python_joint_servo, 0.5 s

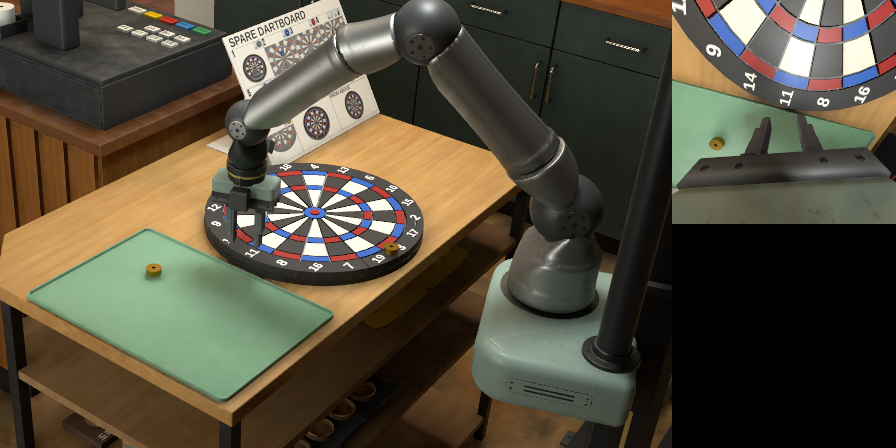R joints -17 37 -20 98 16 47 78, 576 21 77, 0 0 -100, -100 -2 0, 36. Torso joints 488. Base. Camera 75 1518 1029, 19 -84 -50, -96 -26 7
arm.servo_j([-0.298, 0.653, -0.349, 1.719, 0.282, 0.822, 1.370])
arm.gripper.move(0.036)
torso.move(0.488)
base.move(0.000, 0.000, 0.000)

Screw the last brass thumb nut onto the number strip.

arm.servo_j([-0.189, 0.890, -0.134, 1.221, 0.115, 1.040, 0.742])
